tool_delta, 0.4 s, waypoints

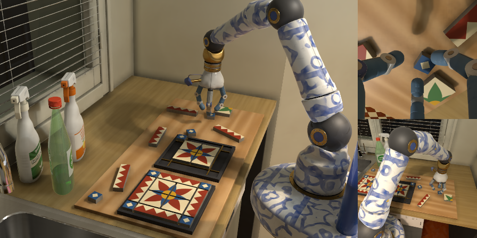R 134 667 1397, 0 100 0, 14 0 99, 39, tips 0 -27 146, 24 14 146, -24 14 146. Base. Camera 725, 2 45 89, 100 -4 0

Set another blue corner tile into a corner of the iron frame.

R493516508500500498500t500500500i500500500m499500500 B500500500
